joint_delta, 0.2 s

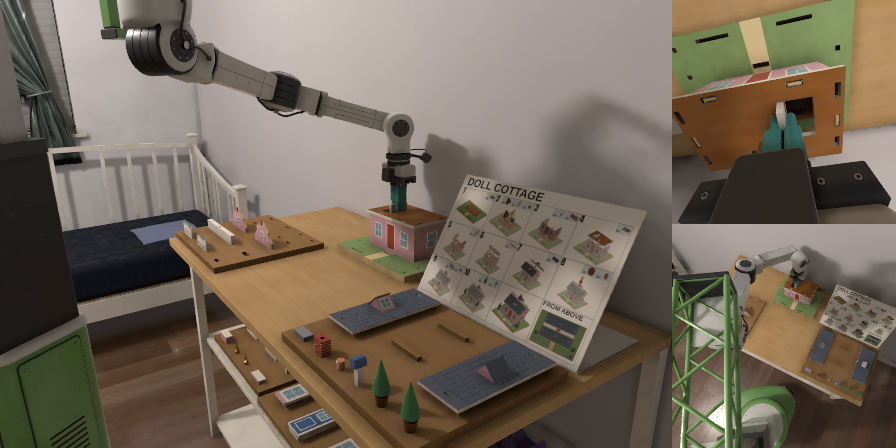R joints 3 74 100 55 -82 -73 152, 812 -343 938, 0 0 -100, 54 84 0, 7. Torso joints 573. Base. Camera -511 -815 1314, 85 43 -29, 44 -90 -3

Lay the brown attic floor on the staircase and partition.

R502498499495499500503519 B500500500
